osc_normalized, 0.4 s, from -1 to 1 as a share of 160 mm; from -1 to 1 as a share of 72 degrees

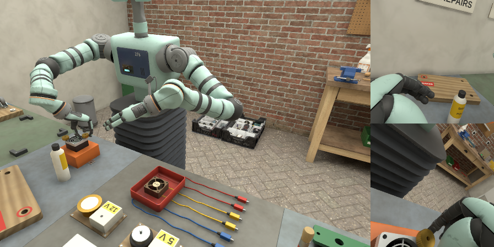R 430 34 100, 0 1 -100, -84 55 1, 15, tips 12 20 104, 12 59 106, 6 36 62. L 435 228 218, 1 -82 -58, -100 -1 0, 73, tips 13 4 105, 18 -82 106, 4 -82 105. Base. Camera 889 740 544, -78 -44 -45, -50 86 3

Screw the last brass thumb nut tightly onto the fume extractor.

[0.000, 0.000, 0.006, 0.004, -0.001, 0.176, 1.00, 0.007, 0.029, -0.006, 0.012, -0.046, -0.014, 0.000, 0.000, -0.007, -0.001, 0.001, 0.000, 0.000, 0.000, 0.000, -0.81, 0.000, 0.000, 0.000, 0.000, 0.000, 0.000, 0.000, 0.000, 0.000, 0.000, 0.000, 0.000]
